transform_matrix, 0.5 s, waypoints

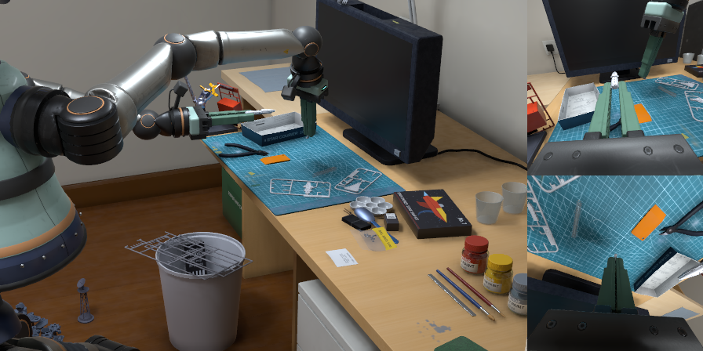R 620 -408 80, 29 5 -96, 19 98 11, 0. L 603 -265 97, 62 -78 0, -78 -62 0, 11. Camera -1091 -1053 780, 84 37 -41, 41 -91 0
right matrix: -0.937 0.193 0.290 0.620 0.216 0.975 0.050 -0.408 -0.274 0.110 -0.956 0.080; gripper: 0.000
left matrix: -0.004 -0.785 0.620 0.603 0.001 -0.620 -0.785 -0.265 1.000 -0.002 0.003 0.097; gripper: 0.011

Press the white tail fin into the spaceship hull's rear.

right matrix: -0.750 -0.641 0.163 0.597 -0.606 0.764 0.219 -0.356 -0.265 0.065 -0.962 0.126
left matrix: -0.003 -0.873 0.488 0.554 0.001 -0.488 -0.873 -0.271 1.000 -0.003 0.003 0.097; gripper: 0.000
